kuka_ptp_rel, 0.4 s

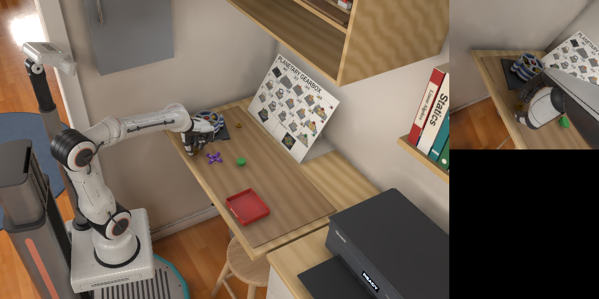R joints -36 -15 126 1 38 -27, 418 312 39, 0 0 -100, 70 72 0, 32, tips 21 40 177, 34 93 178, 9 93 178, -14 57 94, -30 55 85. Torso joints 269. Base. Camera 215 -1037 1245, 18 73 -67, 97 -23 1

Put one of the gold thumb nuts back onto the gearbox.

PTP_REL {A1 0.05, A2 0.53, A3 1.02, A4 1.04, A5 -1.77, A6 -0.20}
GRIP(31.8)
